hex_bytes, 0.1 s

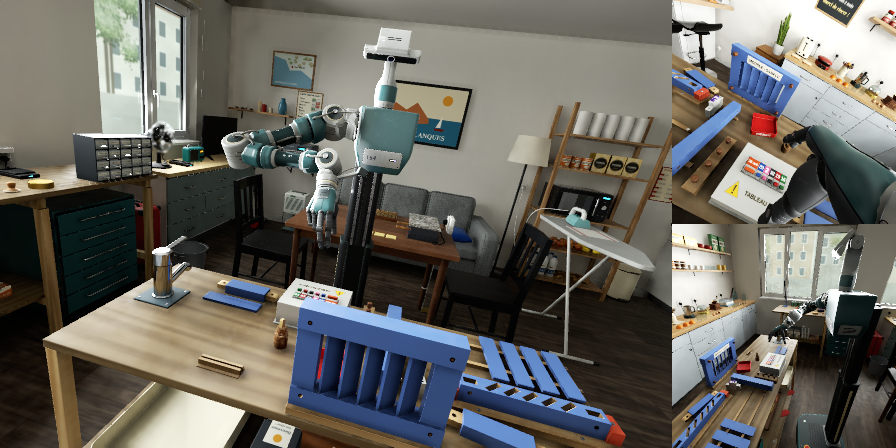R 25 306 867, 19 98 -5, -22 0 -98, 96, tips 15 -12 123, 24 105 125, 6 107 126, -10 40 66, -22 39 59. Base. Camera 546, 4 29 96, 99 -14 0

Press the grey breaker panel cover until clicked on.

done
